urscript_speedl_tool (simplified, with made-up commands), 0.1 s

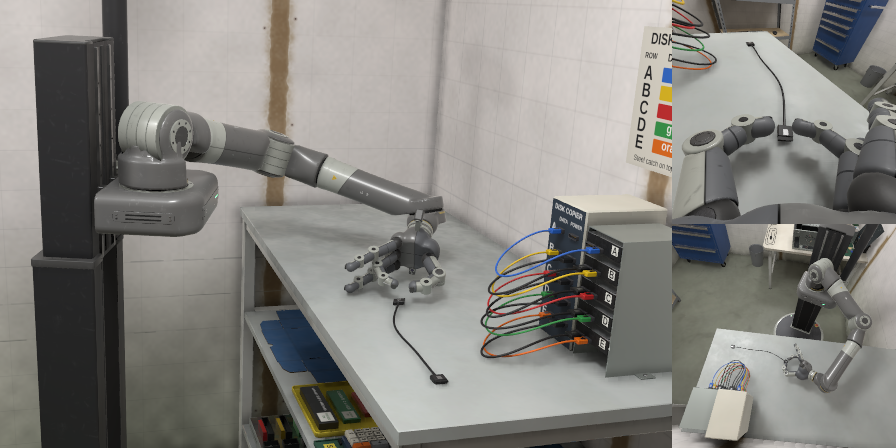R 166 576 1669, -24 38 -90, -97 -5 24, 21, tips 0 -24 159, 30 113 167, 0 20 161, -30 114 166. Base. Camera 613, 1 26 97, 100 -5 0

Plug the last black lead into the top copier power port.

speedl(in_tool([-0.009, 0.002, -0.071, 0.00, 0.00, 0.00]), a=5)
rq_move(220)
set_thumb([0.000, 0.003, -0.010])
set_index([0.000, 0.044, -0.033])
set_middle([0.000, 0.000, 0.000])
set_ring([0.000, 0.042, -0.027])
set_base([0.000, 0.000, 0.00])
